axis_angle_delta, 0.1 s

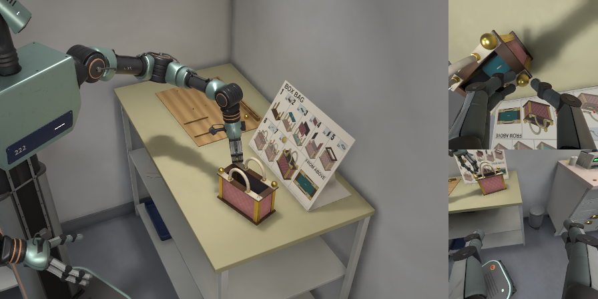R 412 -152 216, 50 71 -50, 82 -58 0, 126, tips 0 -75 146, 12 74 147, -12 74 147. L 463 509 144, 19 -3 -98, -60 78 -14, 24, tips 0 21 145, 12 -20 146, -12 -20 146. Base. Camera 1192 -638 1251, -44 65 -62, 82 57 1

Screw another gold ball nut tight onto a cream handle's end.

right position: 0.0 0.0 0.0; rotation: -0.88 0.48 0.06 0.1; index: 0.0 0.0 0.0; middle: 0.0 0.0 0.0
left position: -0.1 -0.1 0.0; rotation: -0.20 0.04 0.98 28.1; gripper: 2.4; thumb: 0.0 0.0 0.0; index: 0.0 0.0 0.0; middle: 0.0 0.1 0.0
base: 0.0 0.0 0.0
